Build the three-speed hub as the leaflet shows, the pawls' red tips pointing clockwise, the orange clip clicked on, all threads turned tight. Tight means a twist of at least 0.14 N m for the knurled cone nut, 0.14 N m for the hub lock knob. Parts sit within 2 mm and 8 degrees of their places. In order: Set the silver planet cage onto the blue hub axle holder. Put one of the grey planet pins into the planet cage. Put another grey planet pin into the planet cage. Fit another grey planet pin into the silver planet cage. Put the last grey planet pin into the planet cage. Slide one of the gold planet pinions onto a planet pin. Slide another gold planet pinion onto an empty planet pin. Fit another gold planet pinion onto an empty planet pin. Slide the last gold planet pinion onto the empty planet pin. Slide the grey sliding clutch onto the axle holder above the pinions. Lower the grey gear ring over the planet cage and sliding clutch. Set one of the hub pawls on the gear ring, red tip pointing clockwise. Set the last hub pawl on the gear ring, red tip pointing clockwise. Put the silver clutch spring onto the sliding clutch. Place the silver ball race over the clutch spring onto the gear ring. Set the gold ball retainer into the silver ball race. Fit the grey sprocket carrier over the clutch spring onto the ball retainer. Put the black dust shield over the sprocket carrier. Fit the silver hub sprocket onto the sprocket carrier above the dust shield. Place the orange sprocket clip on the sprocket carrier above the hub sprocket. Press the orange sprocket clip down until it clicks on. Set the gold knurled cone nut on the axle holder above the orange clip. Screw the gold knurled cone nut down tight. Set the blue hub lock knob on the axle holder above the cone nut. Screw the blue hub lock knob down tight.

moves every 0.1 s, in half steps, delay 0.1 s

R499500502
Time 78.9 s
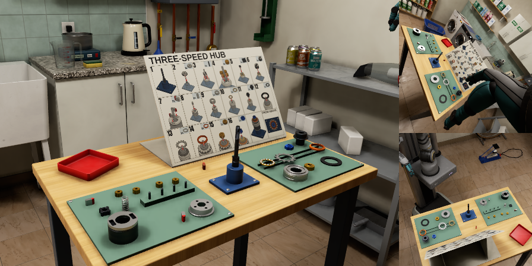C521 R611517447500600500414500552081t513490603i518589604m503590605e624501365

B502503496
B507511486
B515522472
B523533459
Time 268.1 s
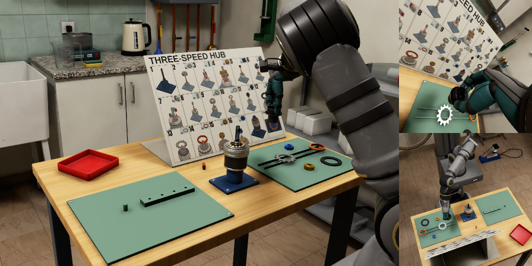C521 R545569474500600501492499600028t513520604i520561605m505561605e536515374

R415452406e475490397
R415458406e474502401
R418466411e473510406
R430480425e477516422
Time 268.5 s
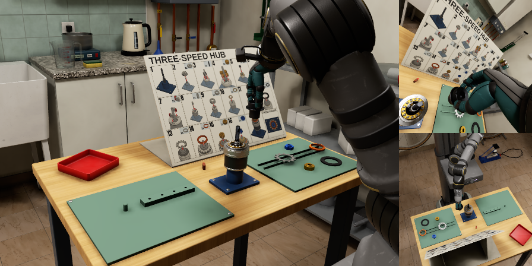C521 R531561457500600501492499600028t513520604i520561605m505561605e532512355

R447498442e480516441
R467524464
R483544483
R495556496
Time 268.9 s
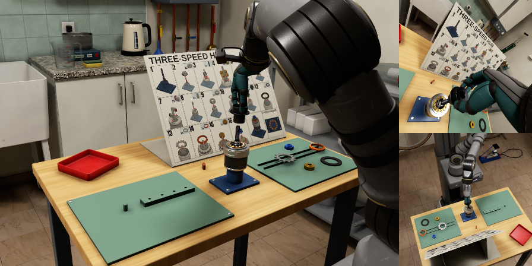C521 R522562447500600500492500600028t513520604i520561605m505561605e529515344

R500556500
R502538501
hold
hold
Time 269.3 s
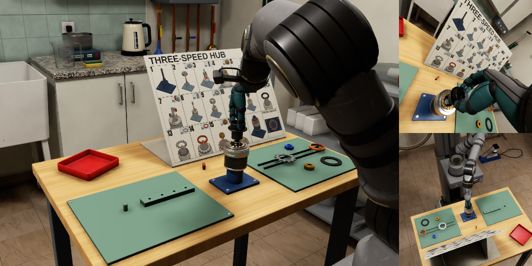C521 R522571447500600500492500600028t513520604i520561605m505561605e528515343

hold
R502500501
R500502500501494498500
R501506498503488497500
R501506498503484497500
R503506500501486498500
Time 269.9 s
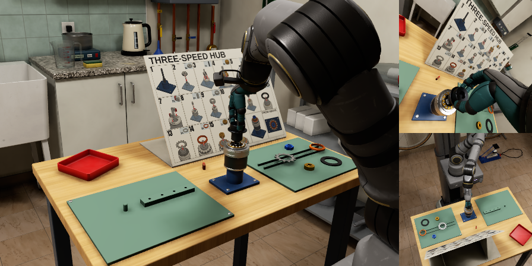C521 R521571447501600501489499599028t513520604i520561605m505561605e529515343

R500506500500486500500
R499508502500484500500
R499508502500484500500
R502506501500486500500
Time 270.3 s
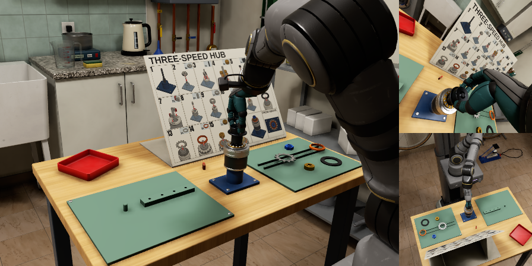C521 R521573447502600502480499598028t513520604i520561605m505561605e533512344

hold
R502502501500492500500
R500506500500488500500
R502510501498482499500t503517495
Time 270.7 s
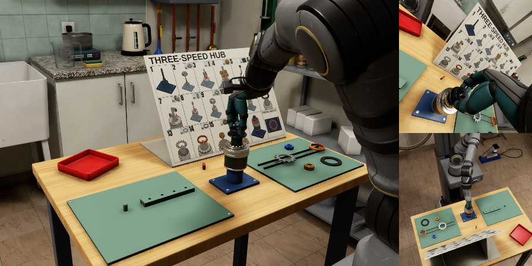C521 R521574447502600502473499596028t513520604i520561605m505561605e536510345

R502512501500478500500
R503512503500476500500
R502512501499474502500
R502512501499474502500
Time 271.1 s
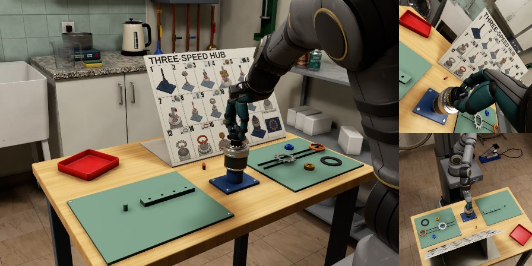C521 R521576447502600502461499592028t514520604i520561605m505561605e542506348

R502512501500476500500
R502510501500480500500
R502508501500484500500
hold
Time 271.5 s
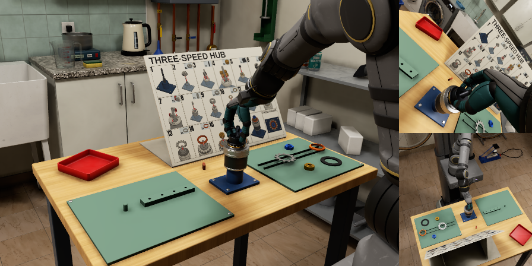C521 R522578447501600502448499586028t514520604i520561605m505561605e549504353

R500502500500494500500t500517495
R499498502500502500500
R500500500
hold
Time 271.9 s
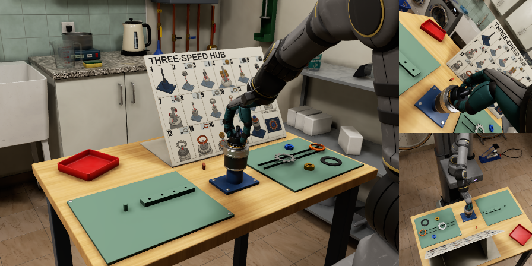C521 R522578447501600502445499584028t513520604i520561605m505561605e551503354

R500500500
hold
hold
R500500500500502500500
